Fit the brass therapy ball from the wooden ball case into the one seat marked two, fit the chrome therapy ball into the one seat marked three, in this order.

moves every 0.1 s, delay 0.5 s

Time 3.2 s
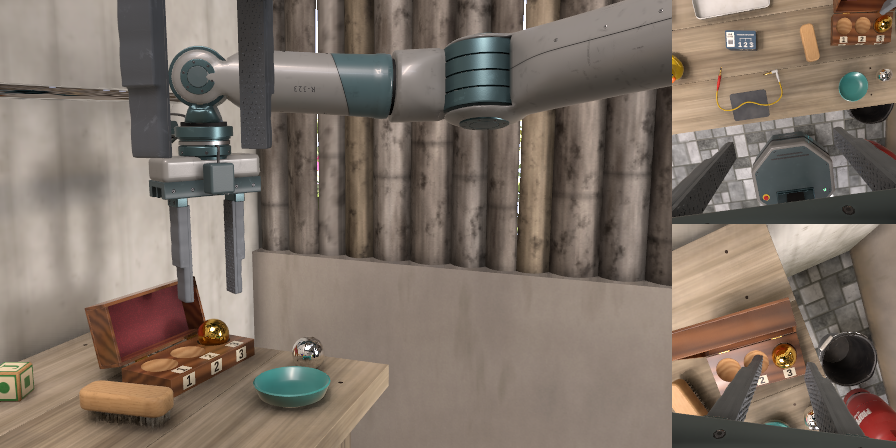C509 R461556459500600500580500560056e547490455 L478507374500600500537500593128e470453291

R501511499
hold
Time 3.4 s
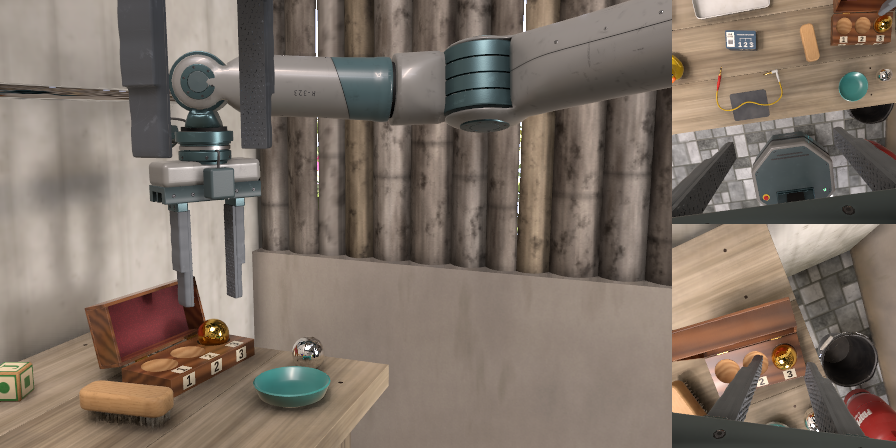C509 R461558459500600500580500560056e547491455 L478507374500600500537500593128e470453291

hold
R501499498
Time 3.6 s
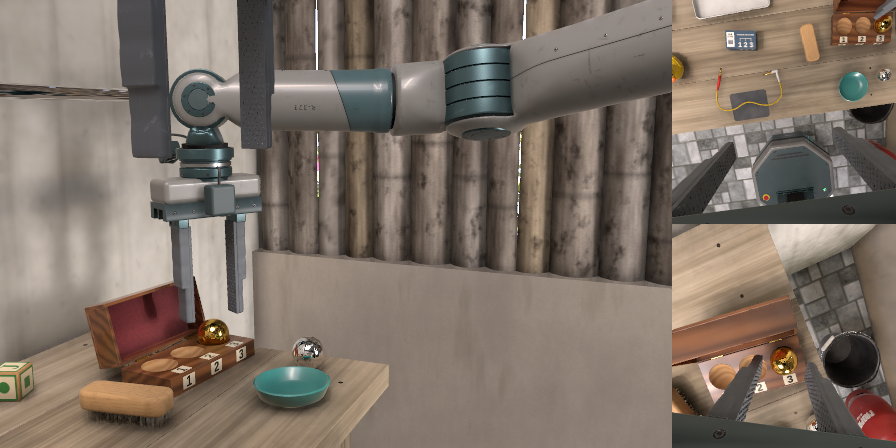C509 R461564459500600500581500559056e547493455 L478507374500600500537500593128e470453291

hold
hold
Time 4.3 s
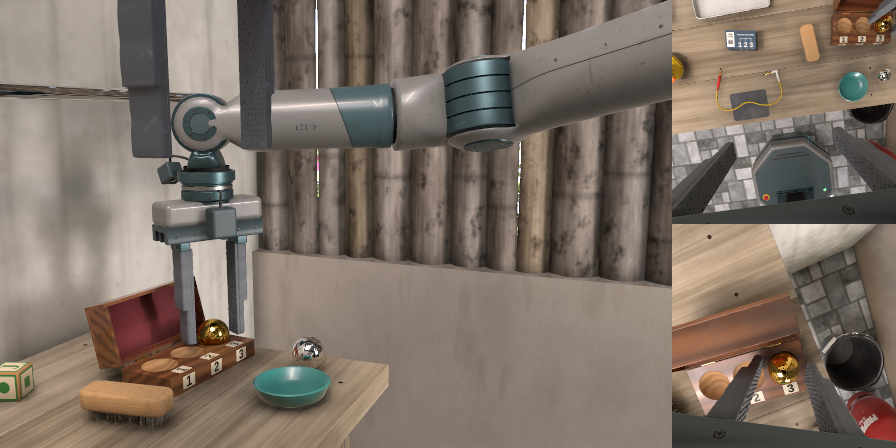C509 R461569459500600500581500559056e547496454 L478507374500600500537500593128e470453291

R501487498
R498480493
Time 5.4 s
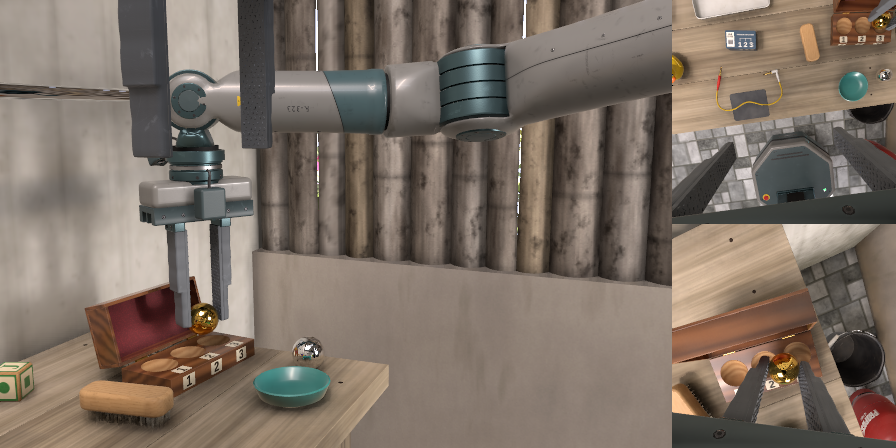C509 R458563453500600500580500559039e544493452 L478506374500600500537500593128e470453291

hold
R501498499
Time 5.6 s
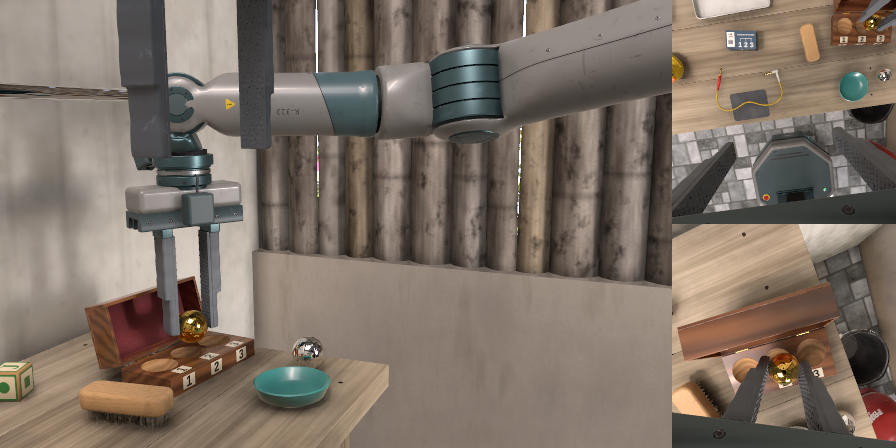C509 R456565449501600500581500559039e541494449 L478507374500600500537500593128e470453291

hold
hold
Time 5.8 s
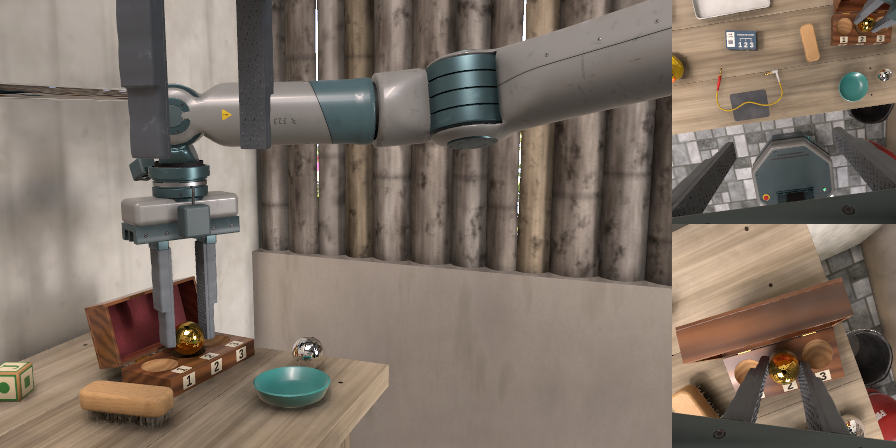C509 R456568448501600500581500559039e541495448 L478507374500600500537500593128e470453291

R501499499500500500517
hold
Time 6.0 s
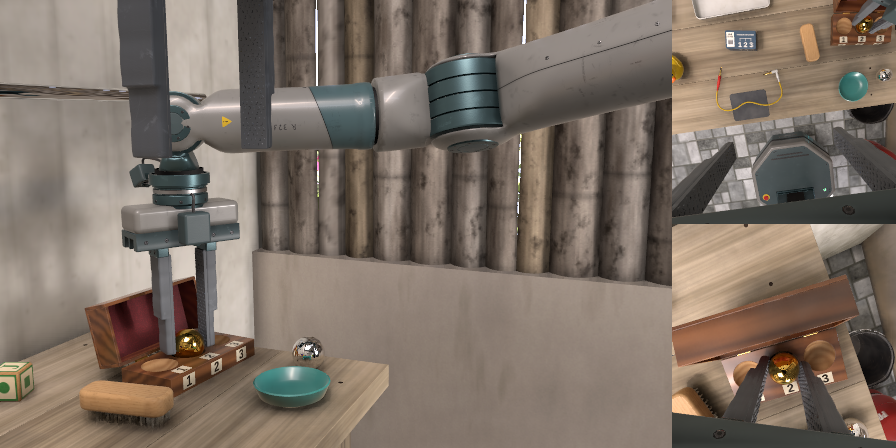C509 R455569448500600500581500559039e541496448 L478507374500600500537500593128e470453291

hold
hold
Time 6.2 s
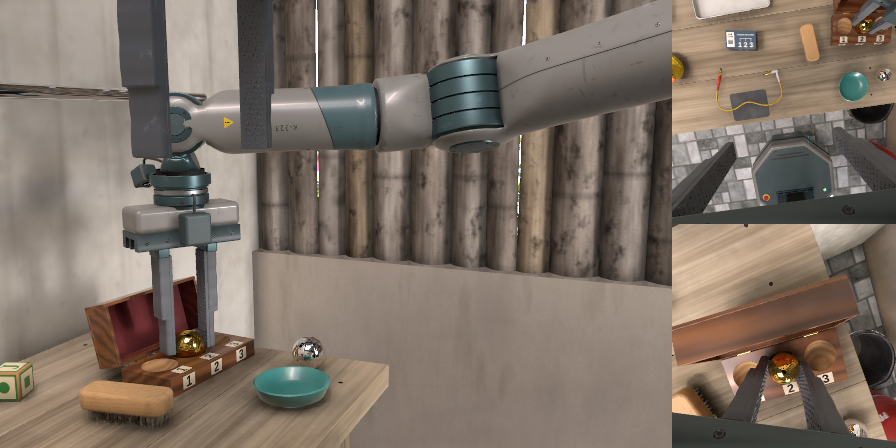C509 R455569448500600500581500559039e541496449 L478507374500600500537500593128e470453291

R501492499
R501481499
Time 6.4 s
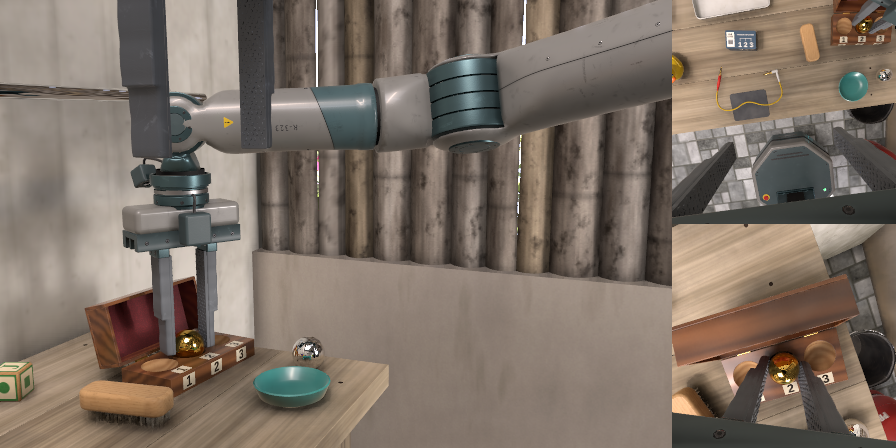C509 R455569448500600500581500559039e541496448 L478507374500600500537500593128e470453291

R502469499500504500500
R505464499500510500500
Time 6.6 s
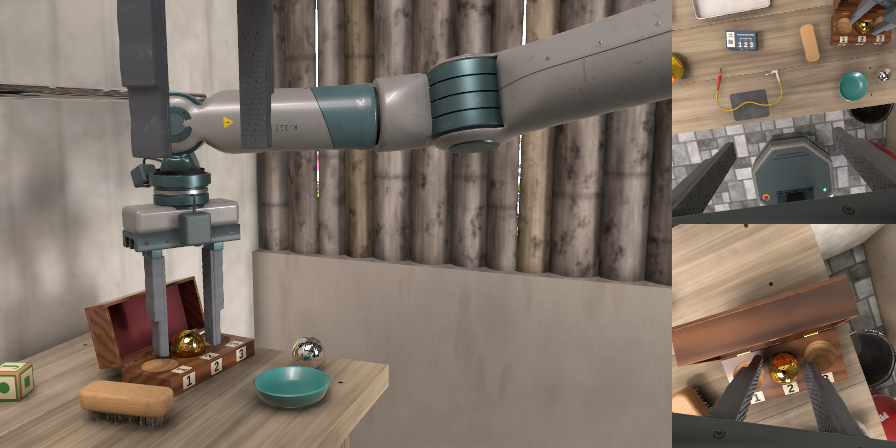C509 R455569448500600500581500559056e541496448 L478507374500600500537500593128e470453291

R511465499500517500500
R518470499500521500500
R526477500500524500500
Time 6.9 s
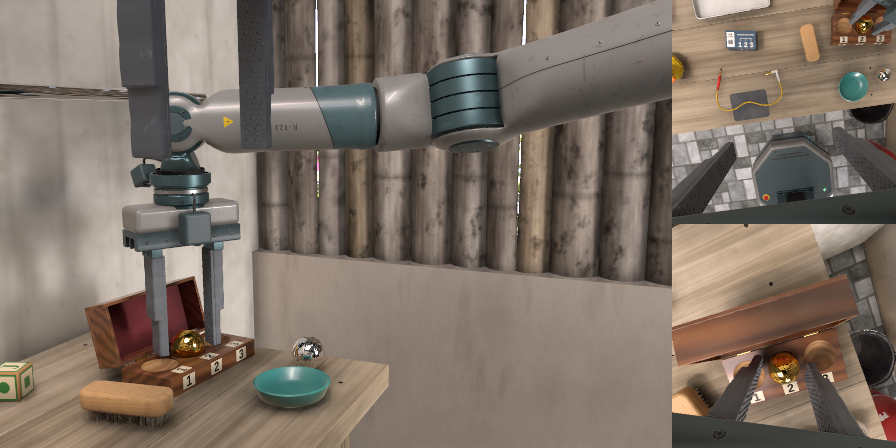C509 R455569448500600500581500559056e541496448 L478507374500600500537500593128e470453291

R531486499500525499500e521505518
R534492500500525499500
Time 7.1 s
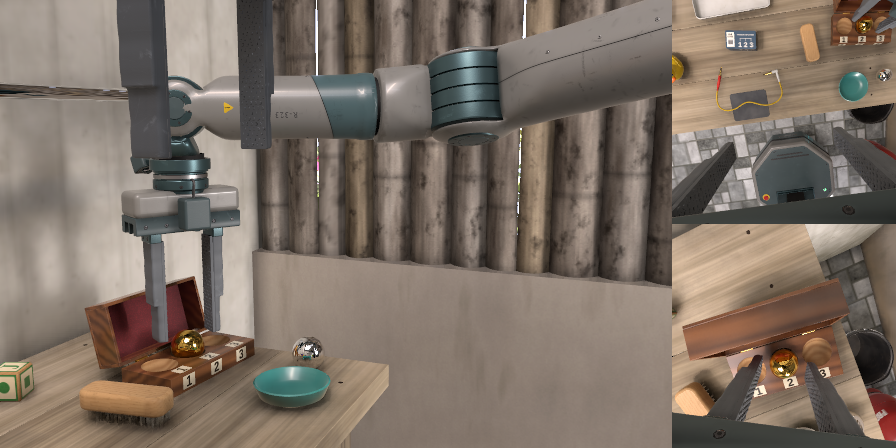C509 R456562448500600500583500556056e542493450 L478507374500600500537500593128e470453291

R535496499500525499500
R536498500500525500500
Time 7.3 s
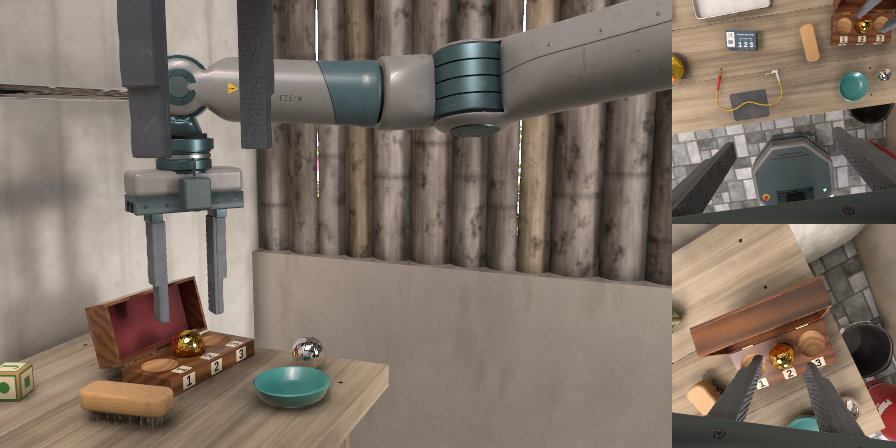C509 R458557448499600500589501546056e544491453 L478507374500600500537500593128e470453291

R536499499500525500500
R536499500499525500500
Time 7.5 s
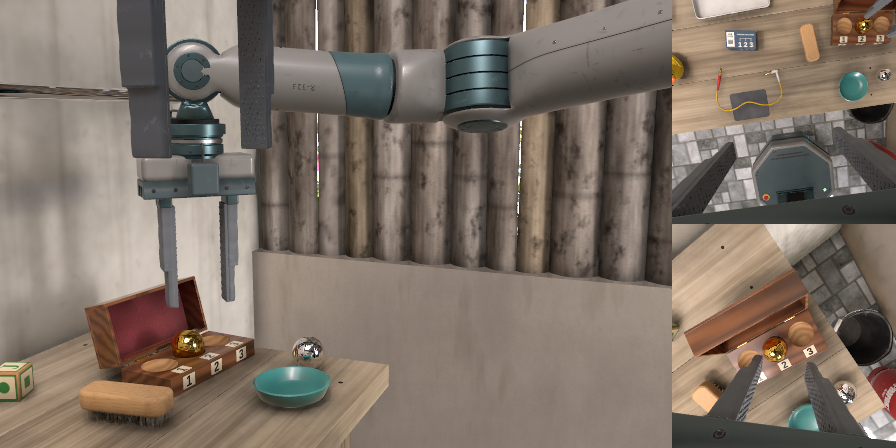C509 R461554448499600500593501537056e546491455 L478507374500600500537500593128e470453291

R536499499499525499500
R536500499499525499500
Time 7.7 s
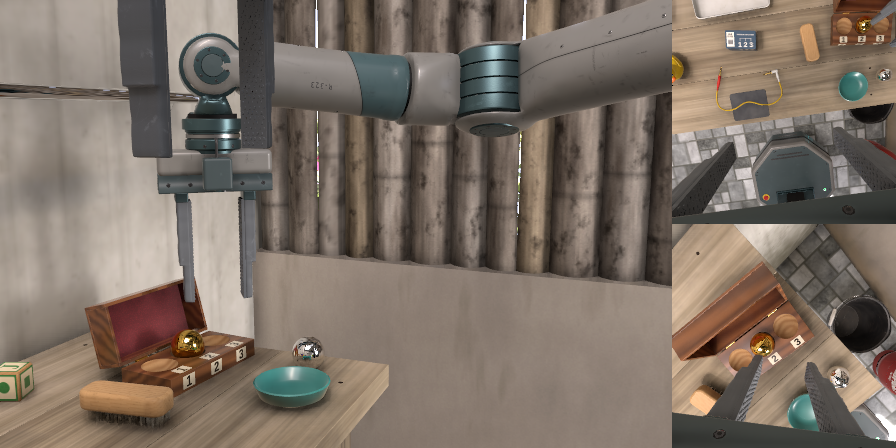C509 R468553448500600500598500520056e553493460 L478507374500600500537500593128e470453291

R535502499500525499500
R532507499500521500500
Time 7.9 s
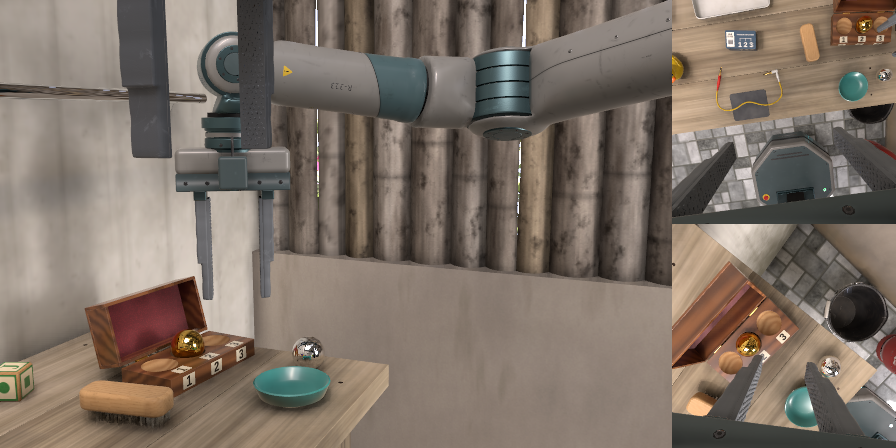C509 R474553448499600501600501506056e558494463 L478507374500600500537500593128e470453291

R526512499500514500500
R518513499
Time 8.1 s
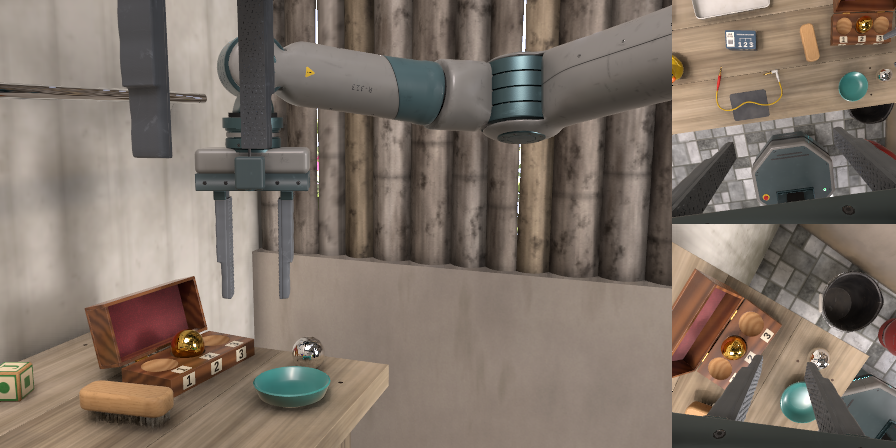C509 R478553448499600500600501495056e560494465 L478507374500600500537500593128e470453291

R510509499499503499500
hold
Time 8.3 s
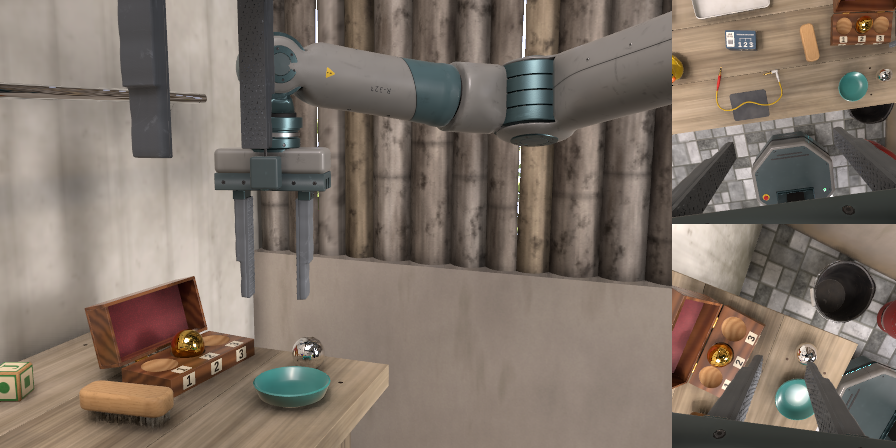C509 R484553448500600500598500481056e565495468 L478507374500600500537500593128e470453291

hold
R501499499500500500500
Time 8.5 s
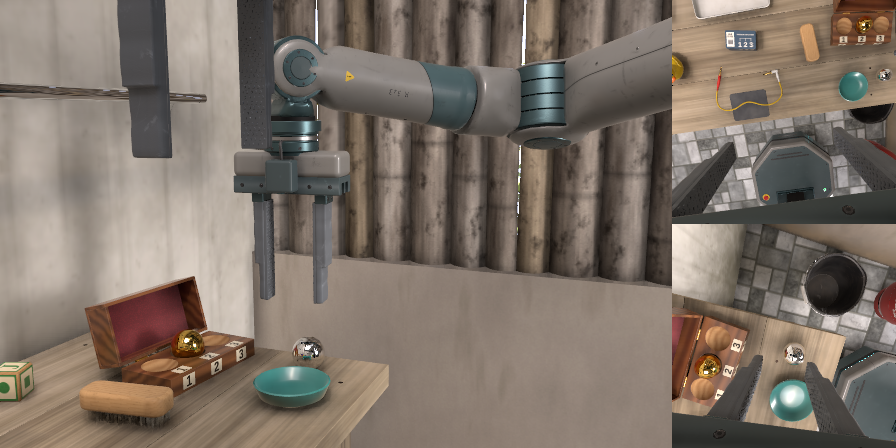C509 R490555448499600501594501467056e572497471 L478507374500600500537500593128e470453291

R501499499
R501501499
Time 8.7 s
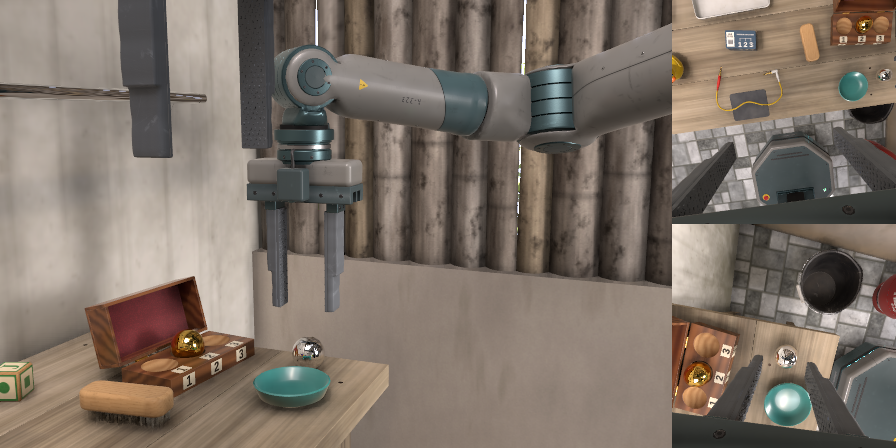C509 R492558448500600500594501465056e574498471 L478507375500600500537500593128e470453291

R501510499
R501520499
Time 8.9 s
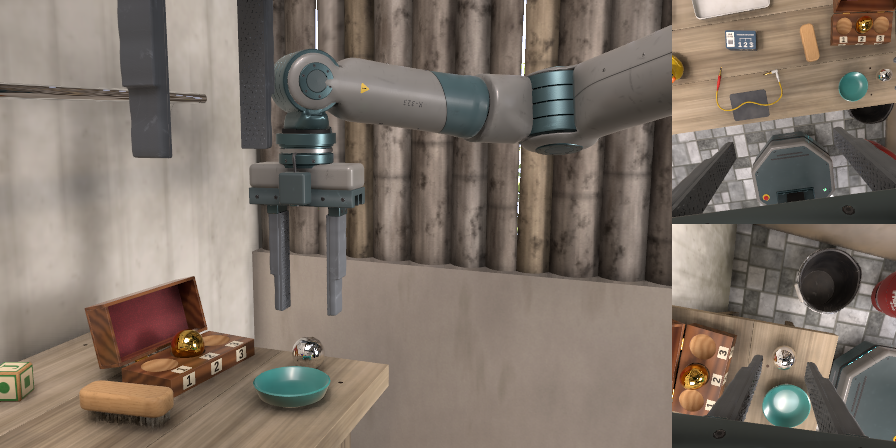C509 R492558448500600500594500465056e574498471 L478507374500600500537500593128e470453291

R501529500
R501531500
R501528499
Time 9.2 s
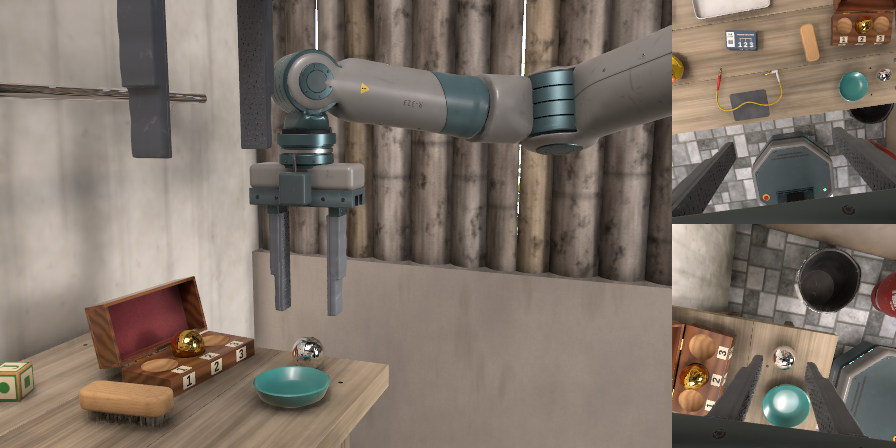C509 R492558448500600500594500465056e574499471 L478507374500600500537500593128e470453291

R501521499
R501512499
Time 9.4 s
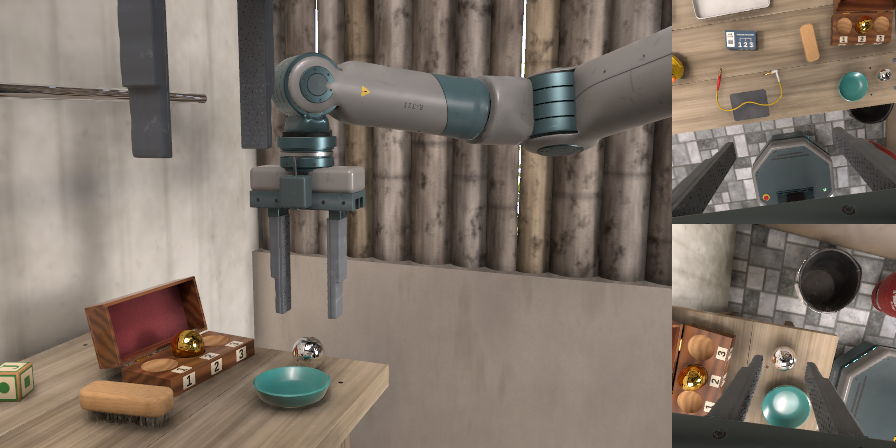C509 R493561448500600500594500465056e574500471 L478507374500600500537500593128e470453291

hold
hold
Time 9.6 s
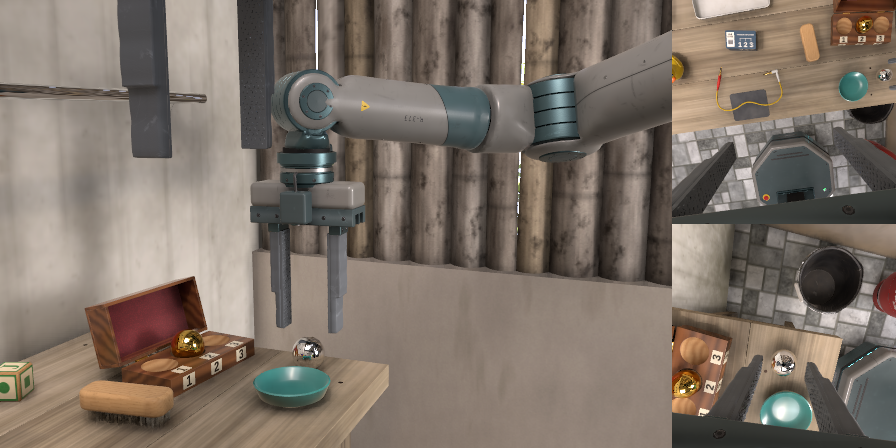C509 R492565449500600500594500465056e575501471 L478507374500600500537500593128e470453291

hold
hold
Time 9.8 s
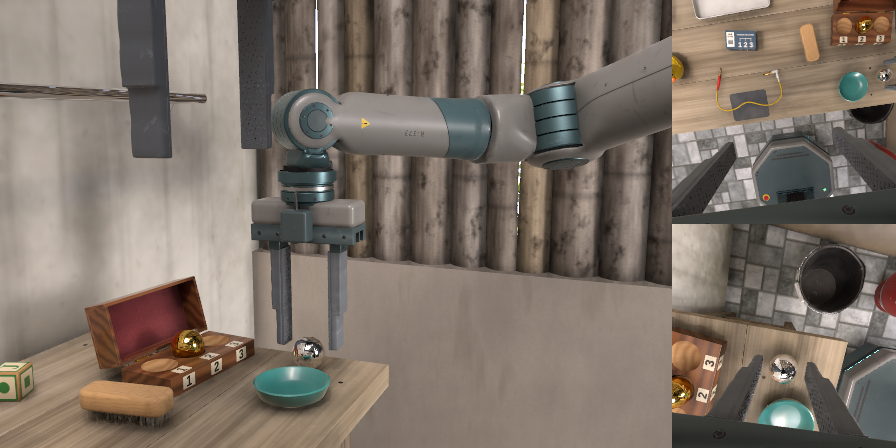C509 R493570449500600500594500465056e575503470 L478507375500600500537500593128e470453291

R500499499501500500460
R500499499501500500460
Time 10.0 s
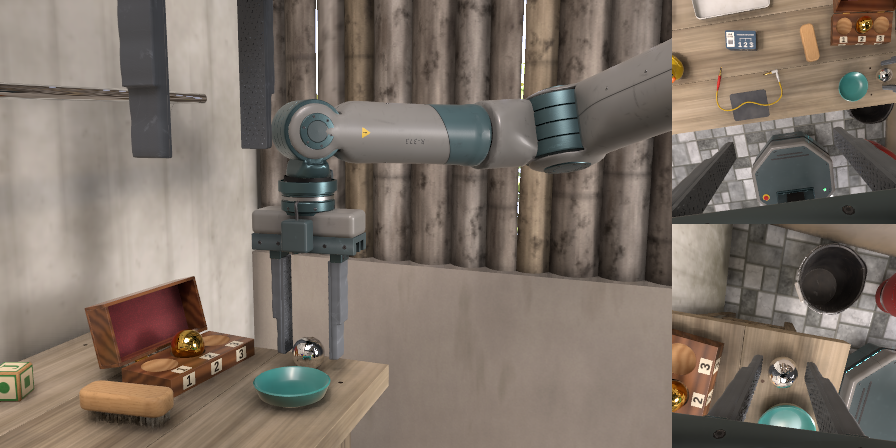C509 R493572449500600500594500465056e575504470 L478507374500600500537500593128e470453291

R500499498500500500461
hold
R500493499
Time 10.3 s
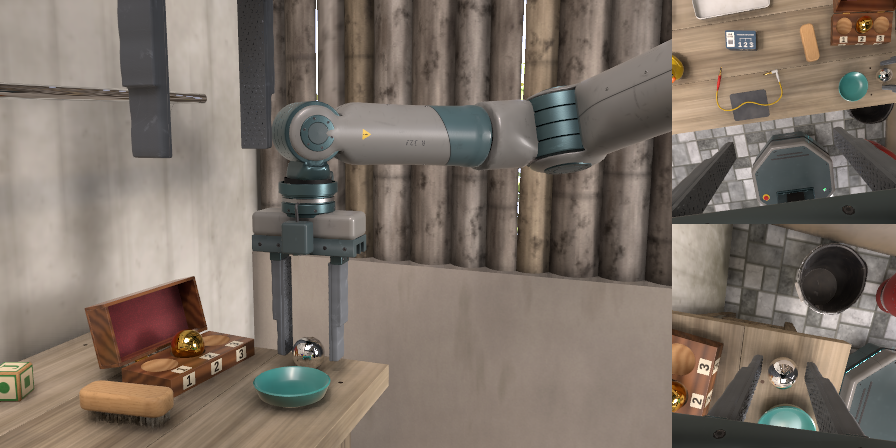C509 R493572449500600500594500465056e575505470 L478507374500600500537500593128e470453291

R501484499
R500472499500503500500
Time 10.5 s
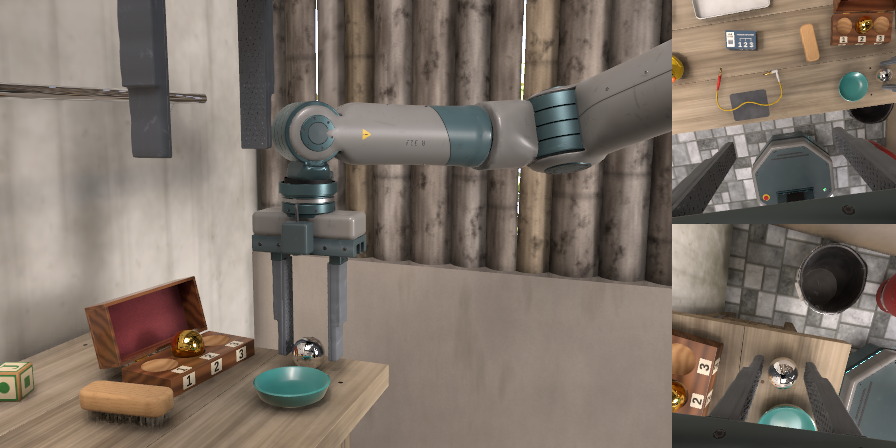C509 R493572449500600500594500465039e575505470 L478507374500600500537500593128e470453291

R500465499500508500500
R498463499501514500500
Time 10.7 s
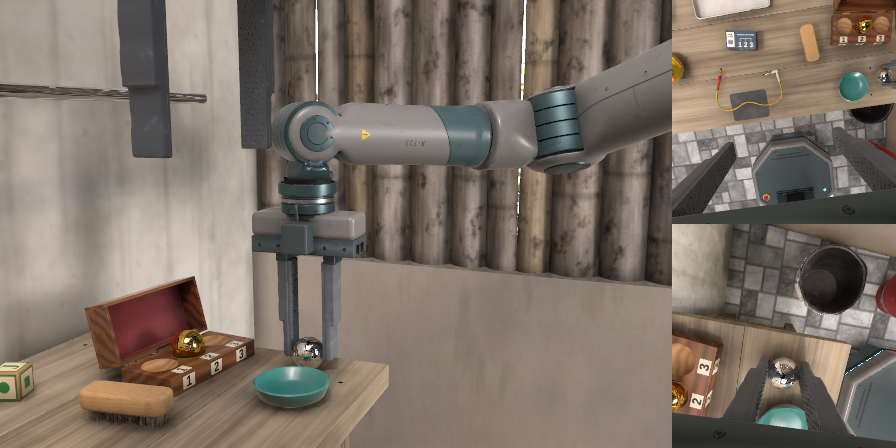C509 R493572449500600500594500465039e575505470 L478507374500600500537500593128e470453291

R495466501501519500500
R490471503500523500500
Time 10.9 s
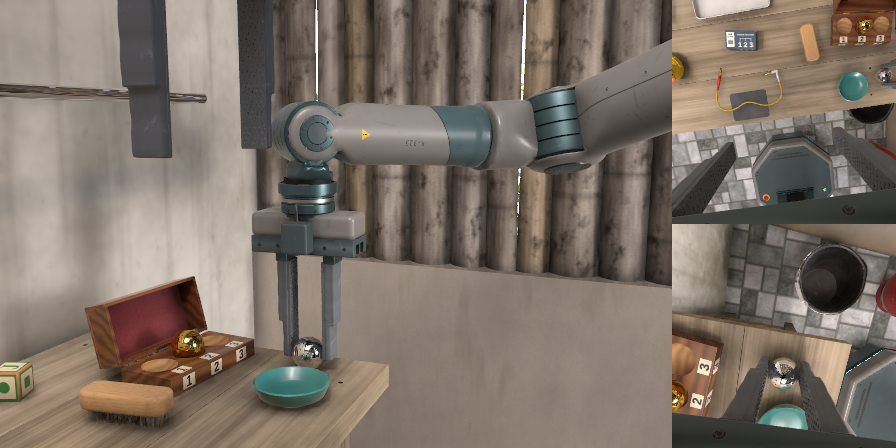C509 R493572449500600500594500465039e575505470 L478507375500600500537500593128e470453291

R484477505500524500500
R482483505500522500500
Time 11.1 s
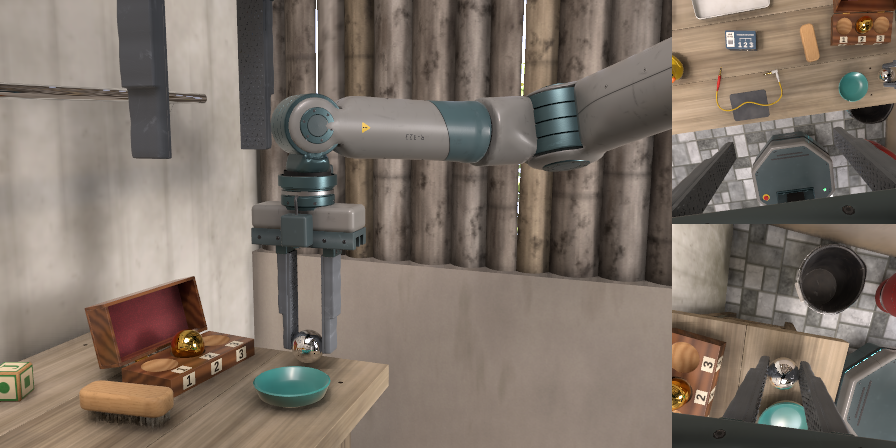C509 R493567449500600500593500463040e575502471 L478507375500600500537500593128e470453291

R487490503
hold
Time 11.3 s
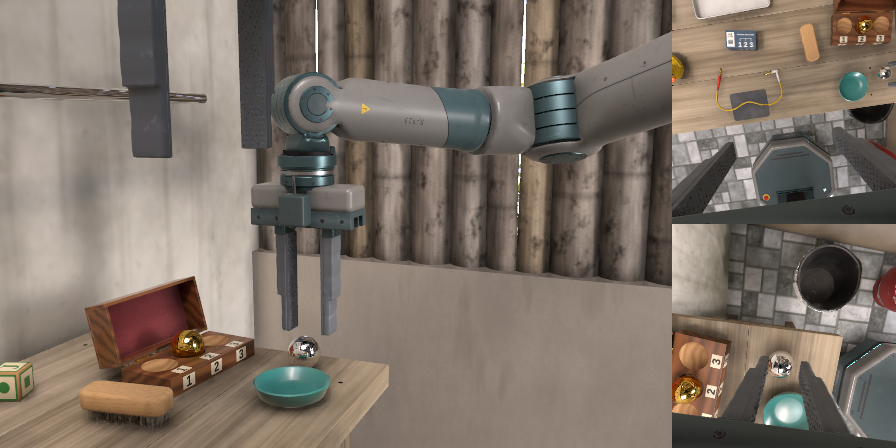C509 R492563449500600500591500458040e574501471 L478506374500600500537500593128e470453291

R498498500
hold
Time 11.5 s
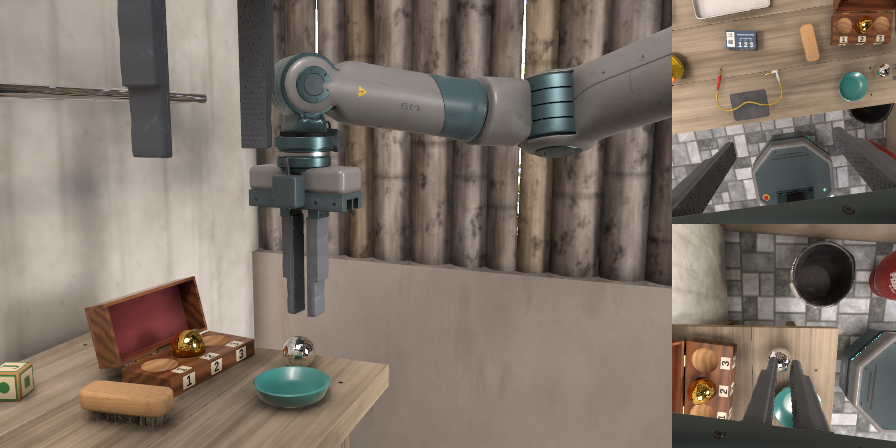C509 R491558449500600500585500447001e573499471 L478507374500600500537500593128e470453291

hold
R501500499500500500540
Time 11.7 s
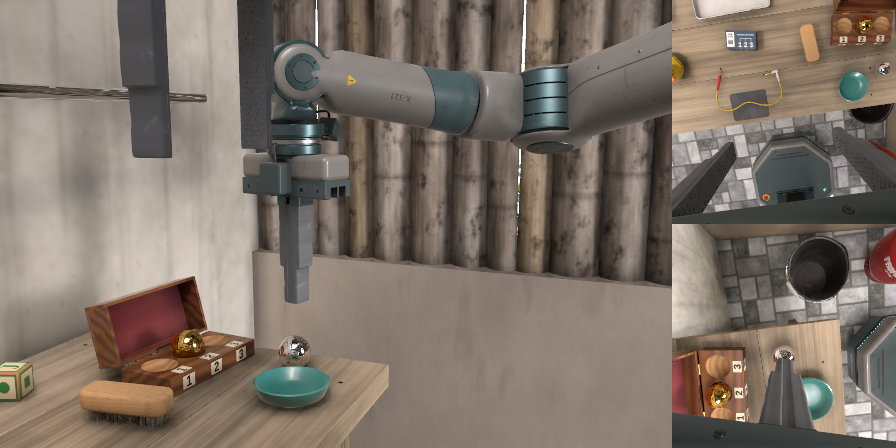C509 R488555450500600500577500437000e570498470 L478507374500600500537500593128e470453291

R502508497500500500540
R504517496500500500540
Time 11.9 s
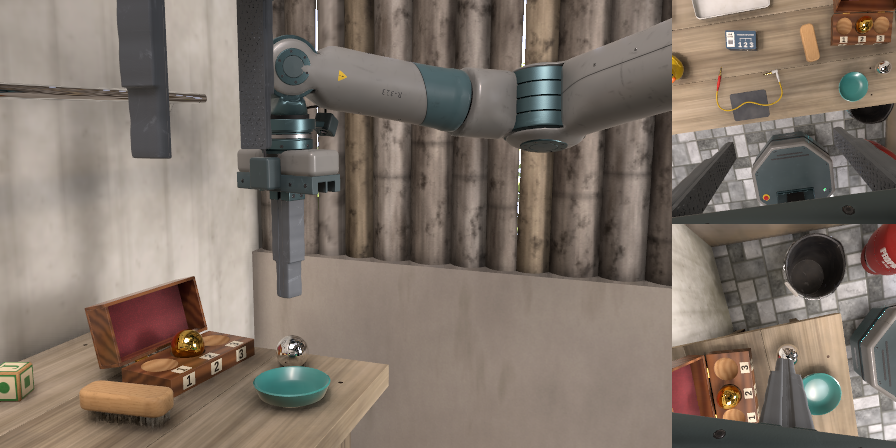C509 R486554451500600500574500432000e569497469 L478507374500600500537500593128e470453291

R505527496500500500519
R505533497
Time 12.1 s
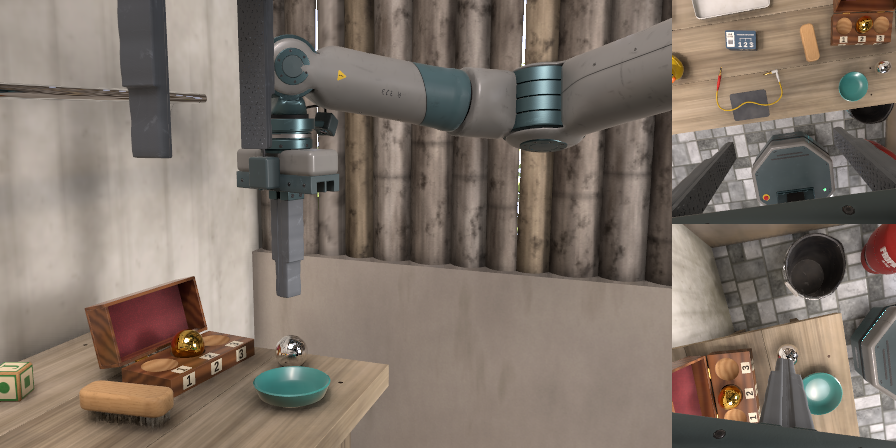C509 R486554451500600500573500432000e569497469 L478507374500600500537500593128e470453291

R504534497
R502531498
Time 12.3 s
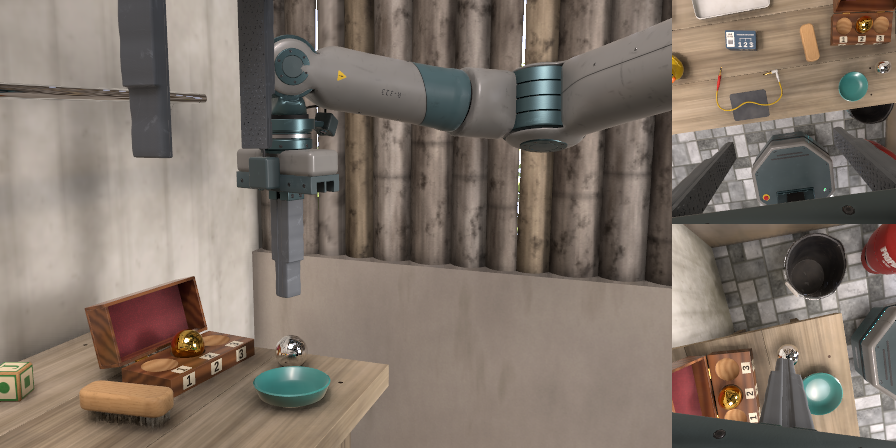C509 R486554451500600500573500432006e569497469 L478507374500600500538500593128e470453291

R501524498
R501517498
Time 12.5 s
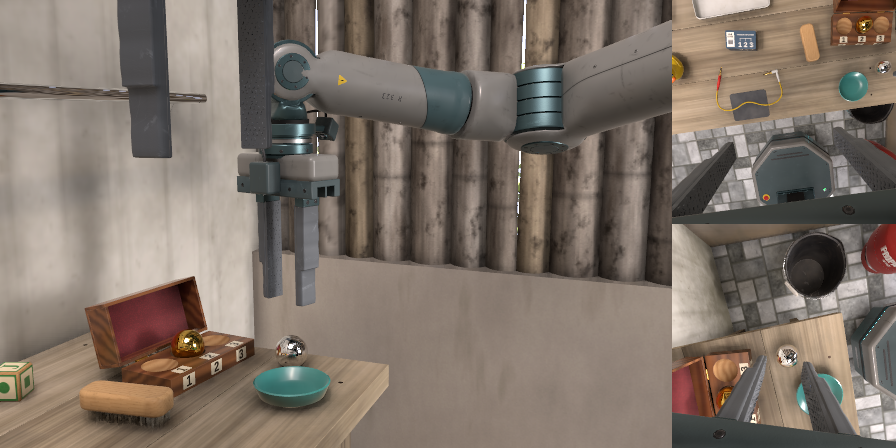C509 R486556450500600500573500432046e569498469 L478507374500600500537500593128e470453291

R501510499
hold
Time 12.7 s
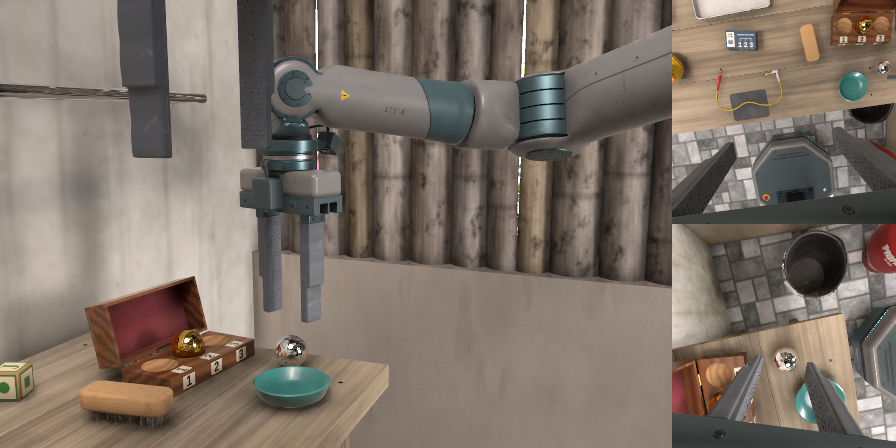C509 R487563450500600500573500432056e570502469 L478507374500600500537500593128e470453291

hold
hold
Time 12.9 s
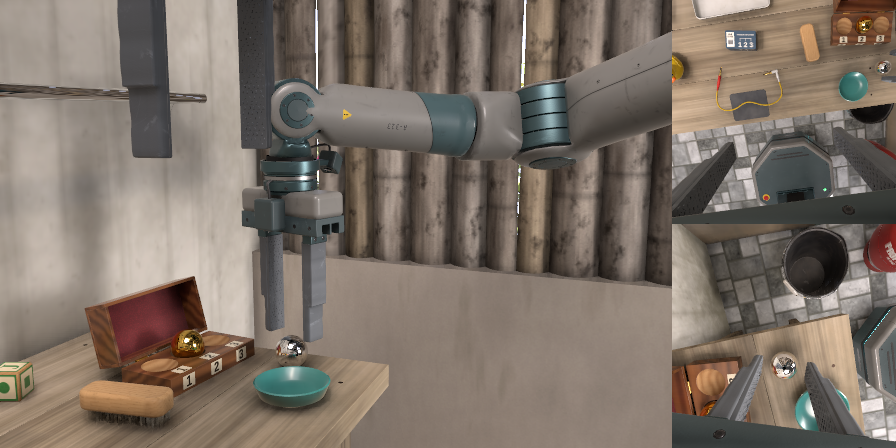C509 R488568450500600500573500432056e571504468 L478507374500600500537500593128e470453291

hold
R500498499500500500460
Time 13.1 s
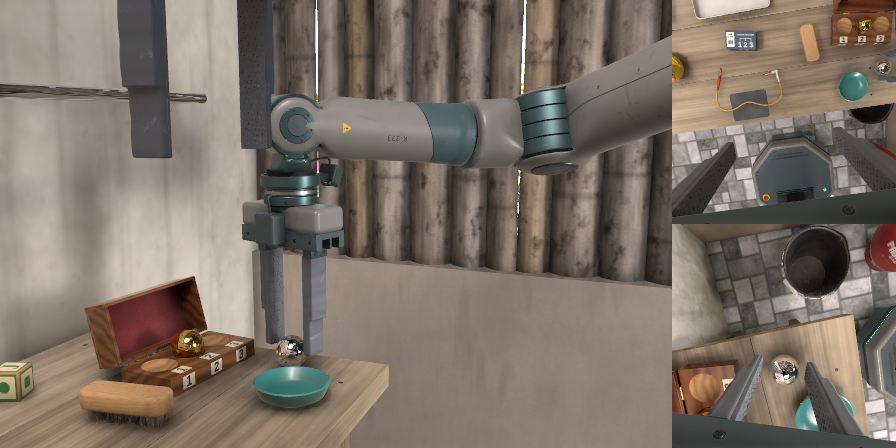C509 R488571450500600500573500432056e571505468 L478507374500600500537500593128e470453291

R500498499500500500460
R500498499500500500460
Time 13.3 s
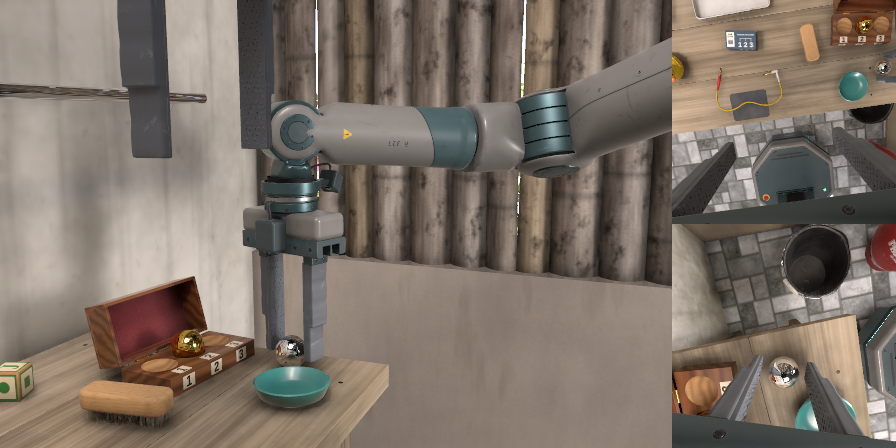C509 R488572450500600500573500432056e571505468 L478507374500600500537500593128e470453291

hold
R501493498
R501483498
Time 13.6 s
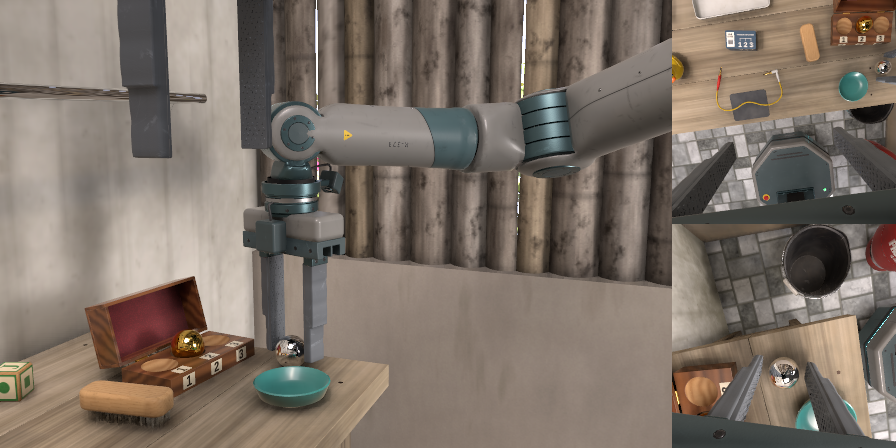C509 R488572450500600500573500432056e571506468 L478507374500600500537500593128e470453291

R500471499501503500500
R499460499501509500500
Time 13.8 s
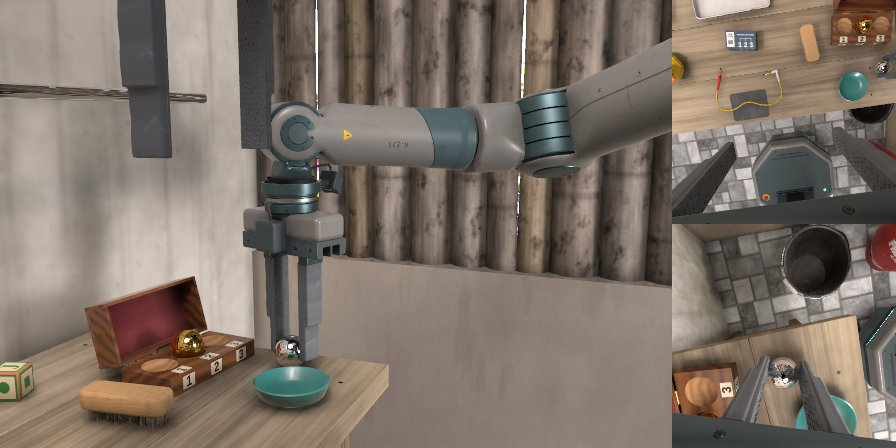C509 R488572450500600500573500432039e571506468 L478507374500600500537500593128e470453291

R494457501500516500500
R486458504500521500500
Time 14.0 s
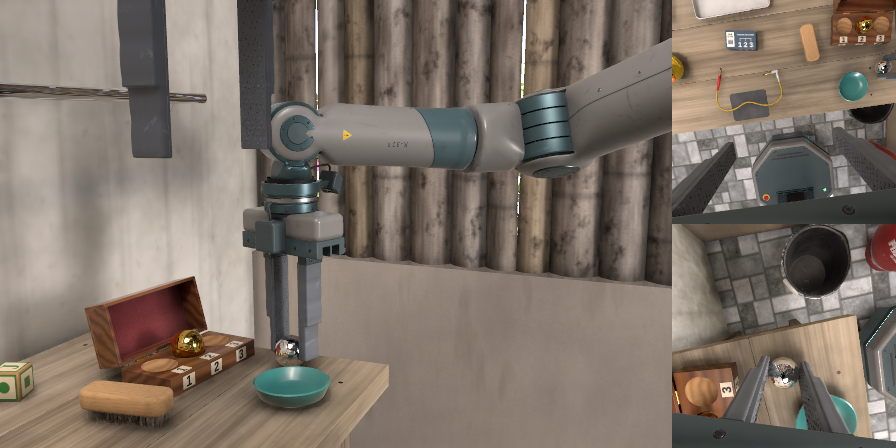C509 R488572450500600500573500432039e571506468 L478507374500600500537500593128e470453291

R476467508500523500500
R466478511500524500500
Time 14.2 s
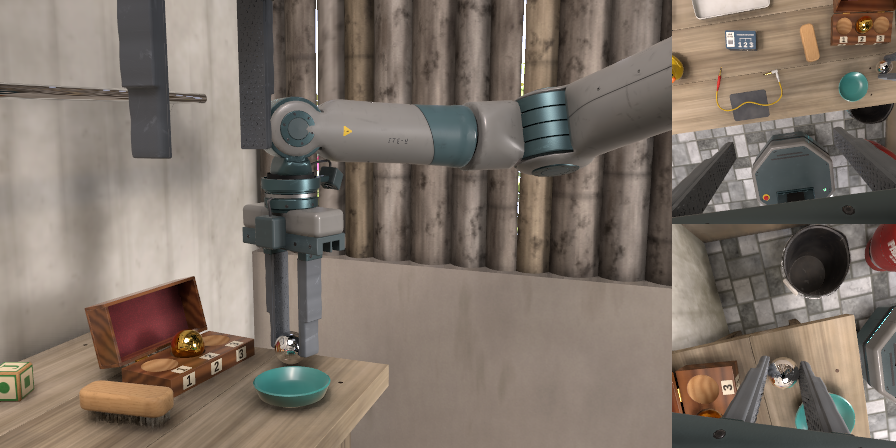C509 R488568450500600500573500432039e571504468 L478507375500600500537500593128e470453291

R461488512500525500500
R459495514501525501500
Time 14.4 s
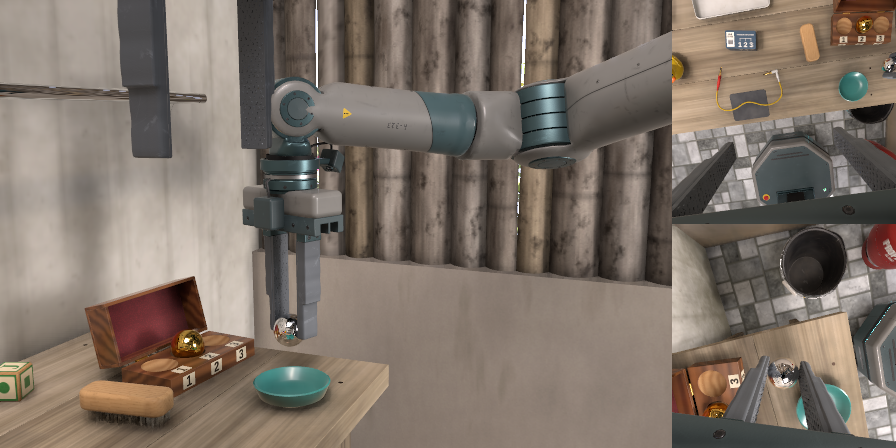C509 R487563450500600500570500428039e570503468 L478507374500600500537500593128e470453291

R460502514501524501500
R463512513501521501500
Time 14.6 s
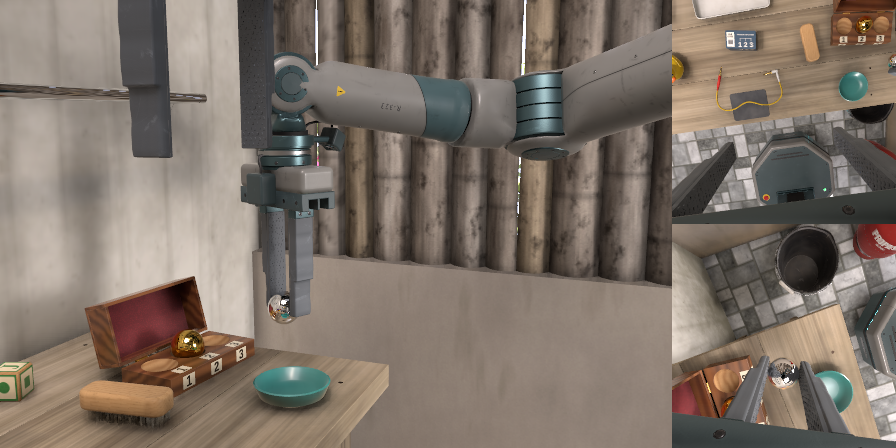C509 R485557451500600500560500420039e569500468 L478506374500600500537500593128e470453291

R471520510501515501500
R481524506
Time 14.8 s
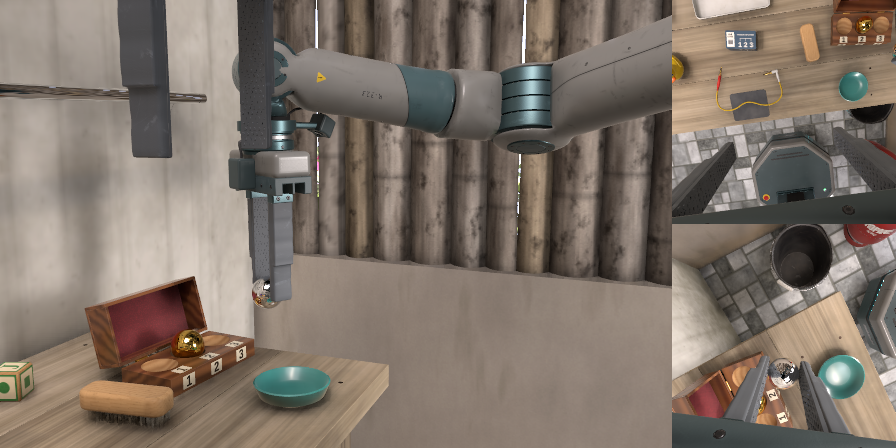C509 R479554453501600499549499413039e564498466 L478507374500600500537500593128e470453291

R491520503
R497512500501501501500
